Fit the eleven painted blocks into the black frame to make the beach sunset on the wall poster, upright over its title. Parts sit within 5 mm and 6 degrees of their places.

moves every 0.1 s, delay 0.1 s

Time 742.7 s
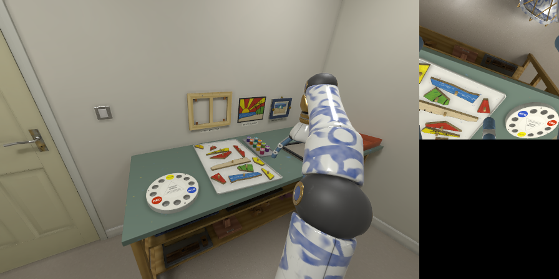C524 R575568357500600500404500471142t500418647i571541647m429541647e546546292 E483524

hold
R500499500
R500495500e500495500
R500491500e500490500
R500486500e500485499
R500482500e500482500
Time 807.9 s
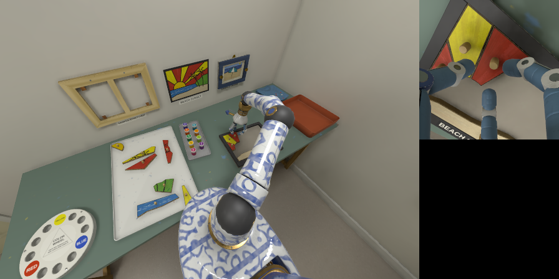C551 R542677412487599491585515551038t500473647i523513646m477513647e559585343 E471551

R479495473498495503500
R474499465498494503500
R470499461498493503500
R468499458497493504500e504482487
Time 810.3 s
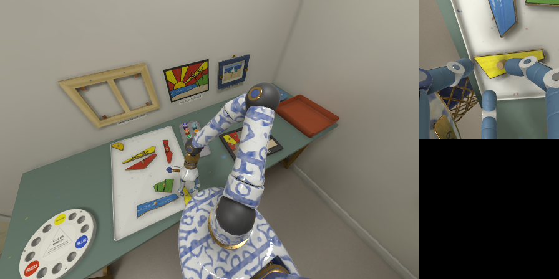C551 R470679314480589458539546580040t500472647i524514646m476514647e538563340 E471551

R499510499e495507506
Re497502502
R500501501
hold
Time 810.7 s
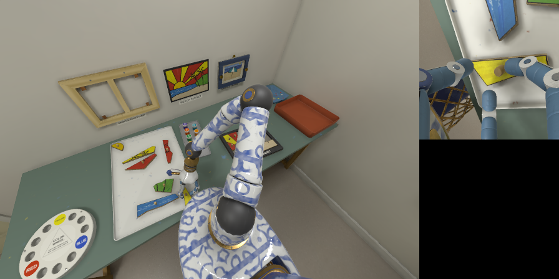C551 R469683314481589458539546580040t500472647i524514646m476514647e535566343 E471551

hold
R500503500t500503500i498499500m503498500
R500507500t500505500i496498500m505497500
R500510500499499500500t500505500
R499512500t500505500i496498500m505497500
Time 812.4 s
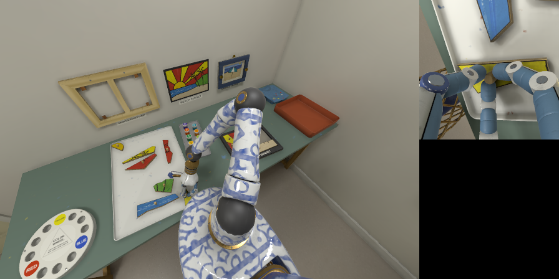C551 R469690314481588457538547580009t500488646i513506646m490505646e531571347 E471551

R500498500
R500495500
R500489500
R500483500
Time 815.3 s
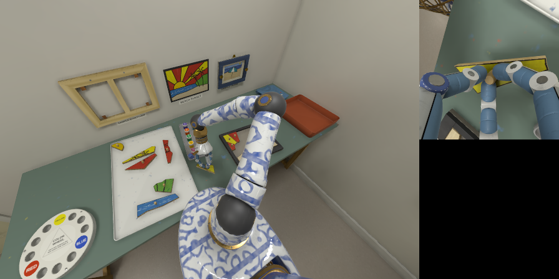C551 R497673348518590460461544581008t500489646i513506646m490505646e547573343 E471551

R520500525501481500500e501503501
R519500524501481500500e502503501
R519500524501481500500t500507497i489495494m511495494e502503501
R520500524501481500500e503503500
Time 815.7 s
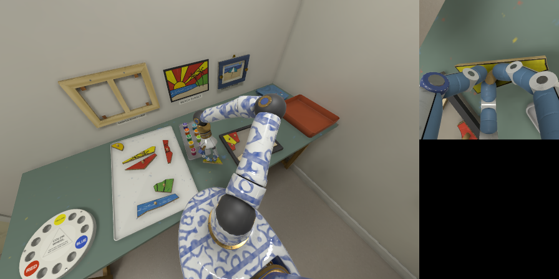C551 R506673359528590467439543566008t500489646i513506646m490505646e548574344 E471551

R520500524501481500500e504502499
R520500524501481500500e504501499
R519500524501481501500e505501498
R519500524501481501500e506502498
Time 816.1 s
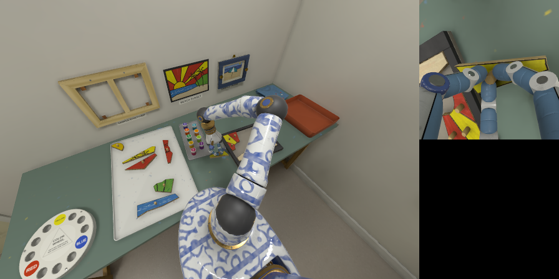C551 R515673370535591476422542546008t500489646i513506646m490505646e550576344 E471551

R520500524501481500500e507502498
R520500524501481500500
R520500524501481500500
R520500524501481500500
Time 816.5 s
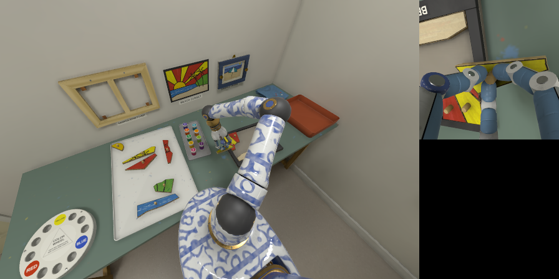C551 R523674381539591487412541522008t500489646i513506646m490505646e553577343 E471551

R520500524500481501500e510503496
R520500524500481501500e511505496
R521500524501482500500e511504495
R521500524501481500500
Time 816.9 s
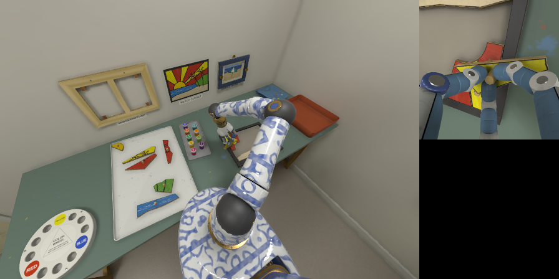C551 R532674392540592498408540496008t500489646i513506646m490505646e557578341 E471551

R521500524500481500500
R520500524500481501500
R520500524501481501500
R520500524501481500500e512507495
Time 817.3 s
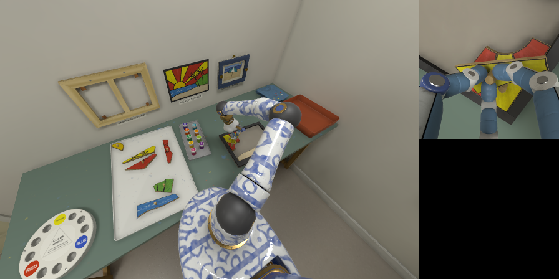C551 R541674403538592509413539470008t500489646i513506646m490505646e561579339 E471551

R520500524500482500500e512509496
R518503522500483500500e510509497
R516507517501486500500
R510514511501491500500
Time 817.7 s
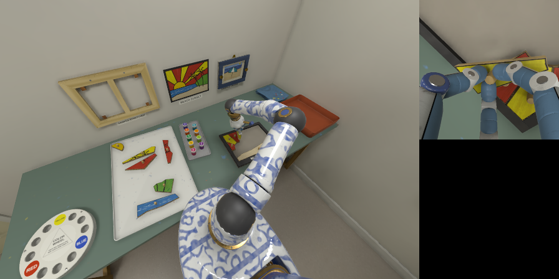C551 R550675414534592518424538448008t500489646i513506646m490505646e565583338 E471551

R505518506500495500500
R501515502
R500509500
hold
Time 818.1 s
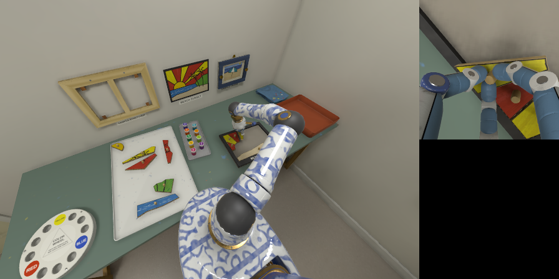C551 R553681417532592521429538441008t500489646i513506646m490505646e567587339 E471551

hold
R500500500
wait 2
R500500500501500500500
R501501500
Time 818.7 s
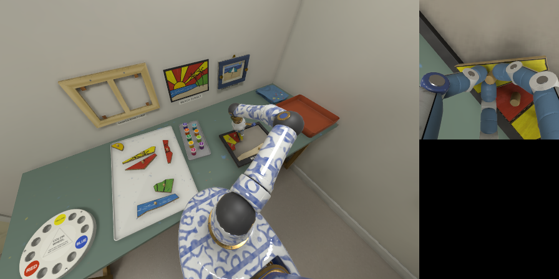C551 R553682417532592521429538441008t500489646i513506646m490505646e566588339 E471551

R501502500
R500503500501501500500
R500503500
R500504500500500500500
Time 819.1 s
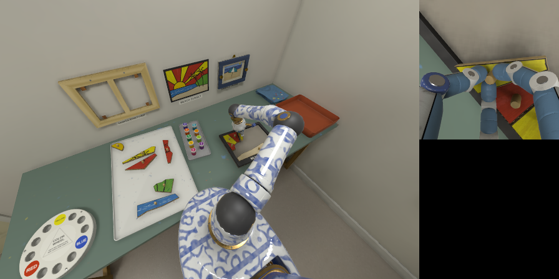C551 R553683417532592523429539442008t500489646i513506646m490505646e567588339 E471551

R500505500
R500505500e502505500
R499504501e502507501
R499504501e500505502
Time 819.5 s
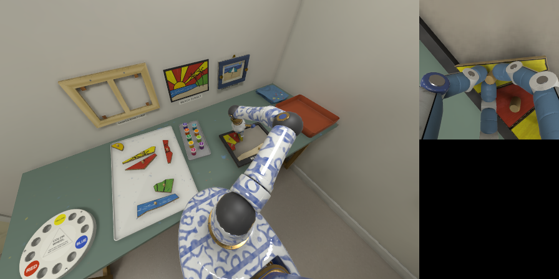C551 R553685417532592523429539442008t500489646i513506646m490505646e567590340 E471551

R498504501t500506497i488495493m511496494
R498503501
R499502501
hold
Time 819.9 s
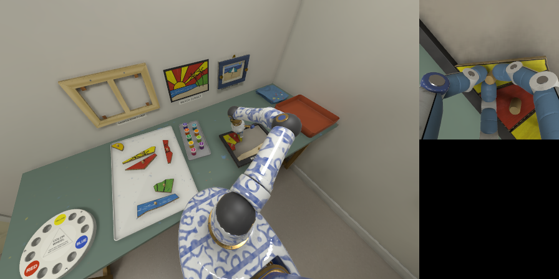C551 R552687418532592523429539442008t500489646i512506646m490505646e567591340 E471551

hold
Rt500505498i491496496m509497496
Rt500502500i497499499m503499499
R499499500t500499500i501500500m499500500
Rt500499500i501501500m499501500
R500498500t500498499i501501499m498501499
R500495500t500498499i502501499
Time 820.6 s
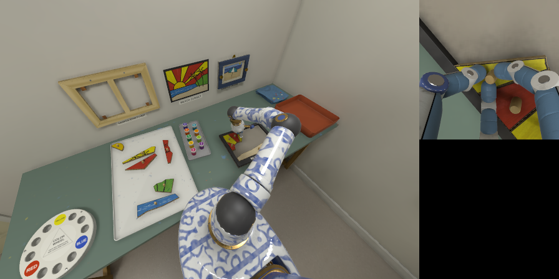C551 R552687418532592523429539442012t500487646i514507646m489506646e566591341 E471551

R500484500t500493500i505503500m494504500
R500473500t500488501i510506501m489507501
R497472498499501500500t500487501i509506501m489507501
R491478496498502501500i506504501e497490498
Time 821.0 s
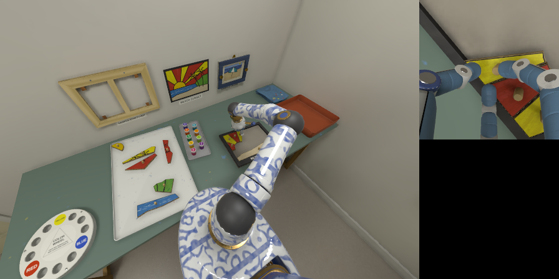C551 R552679418532592523429539442027t500479646i520511646m482510646e566587339 E471551

R478487493497504501500e492495504
R466495489496507501500m498501500e485498510
R456499486494509502500i500501500e479501514
R451500484493510503500e476503516
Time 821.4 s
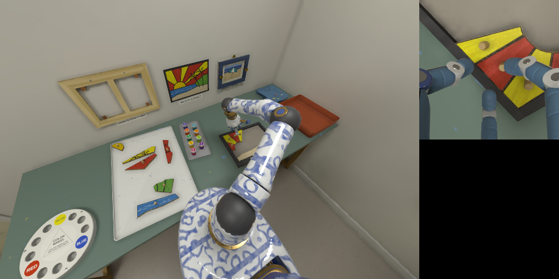C551 R541674414532593516424535446039t500472647i524513647m476514647e563584340 E471551

R449500483493510503500e475503516
R449500483493510503500e474505516
R449500483493511504500e474507515
R450500483493511504500e475507513
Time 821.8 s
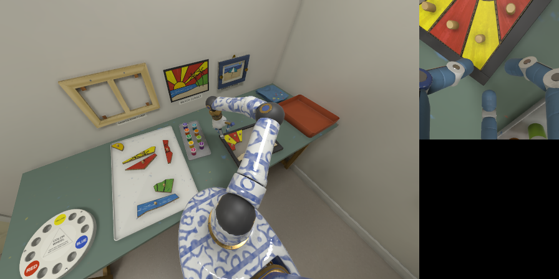C551 R518674406529596502415527456040t500472647i524514647m476514647e552585347 E471551

R450500483494510504500e475507512
R449500483494510504500e475509511
R450500483494510505500
R450499483494510505500
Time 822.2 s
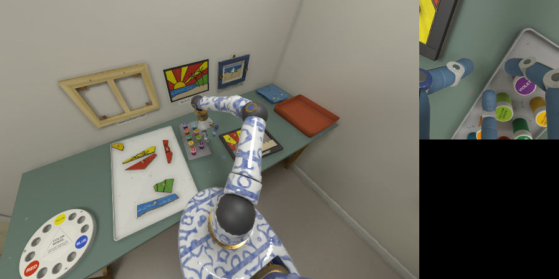C551 R496674398523597489407518468040t500472647i524514647m476514647e540588352 E471551

R450499483494510505500
R449500483495510505500e476510507
R450500483495511506500e478513507
R450500482495511506500e478511505
